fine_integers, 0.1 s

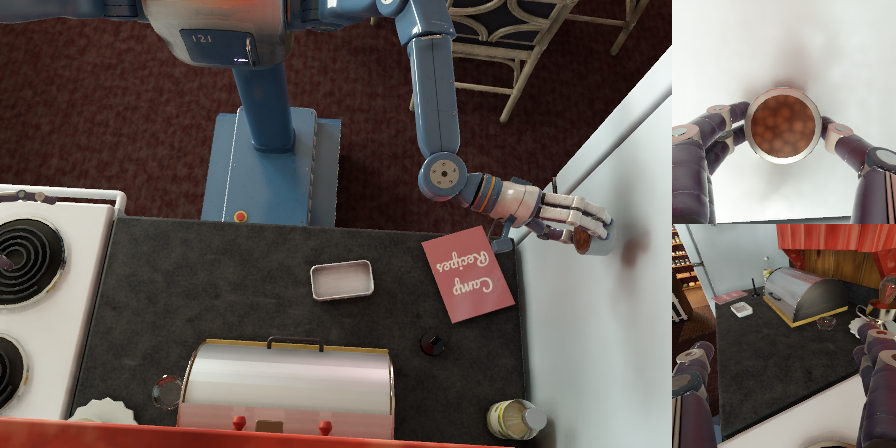R 614 -334 208, 38 91 -19, 92 -40 -5, 126, tips 0 -75 146, 12 74 147, -12 74 147. L 648 661 447, 32 95 -4, -8 -1 -100, 55, tips 0 36 145, 12 -36 146, -12 -36 146. Camera 948 289 1196, -36 -1 -93, -6 100 1
61436,-33392,20779,-16758,-10561,-13429,12610,0,-7488,14559,1152,7366,14673,-1151,7366,14673,64844,66061,44682,-15767,3251,-1960,5520,0,3641,14505,1152,-3580,14635,-1152,-3598,14632

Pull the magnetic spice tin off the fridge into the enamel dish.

61425,-33446,20733,-16751,-10551,-13434,12610,0,-7487,14559,1152,7360,14675,-1152,7360,14675,64863,62771,43132,-16508,3022,-2135,4034,0,966,13722,1152,-1316,14136,-1151,-1333,14132
